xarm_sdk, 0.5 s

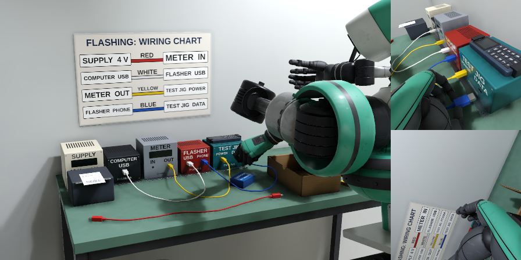R 503 5 377, 61 79 11, 75 -53 -39, 96, tips 15 -12 123, 21 106 124, 4 106 125, -13 107 122, -28 104 102. L 666 73 34, 46 0 -89, -9 -100 -4, 4, tips 19 -33 107, 19 -58 108, 6 -46 62, -10 -43 55, -22 -42 50. Base. Camera -652 767 527, 90 -35 -25, -36 -93 0
right.set_servo_cartesian([503.0, 4.9, 376.8, -74.4, -66.2, -52.1])
right.set_gripper_position(850)
right.move_thumb(14.9, -12.0, 123.1)
right.move_index(21.1, 105.6, 124.2)
right.move_middle(3.9, 106.3, 125.3)
right.move_ring(-12.6, 106.7, 121.6)
right.move_little(-28.1, 104.4, 102.2)
left.set_servo_cartesian([665.8, 73.3, 33.6, -177.3, -27.4, -6.4])
left.set_gripper_position(32)
left.move_thumb(18.9, -33.4, 107.0)
left.move_index(18.6, -58.3, 108.3)
left.move_middle(6.3, -45.7, 62.1)
left.move_ring(-10.0, -43.5, 55.2)
left.move_little(-22.1, -42.4, 50.2)
base.move(0.0, 0.0, 0.0)

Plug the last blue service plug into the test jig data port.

right.set_servo_cartesian([502.7, 5.1, 377.0, -74.3, -66.2, -52.2])
left.set_servo_cartesian([670.9, 75.3, 31.2, -177.4, -27.8, -6.3])
left.set_gripper_position(0)
left.move_thumb(19.9, -48.3, 98.0)
left.move_index(21.6, -43.3, 98.3)
left.move_middle(6.3, -45.7, 61.1)
left.move_ring(-10.1, -43.6, 54.8)
left.move_little(-22.1, -42.4, 49.2)
base.move(0.1, 0.3, 0.0)
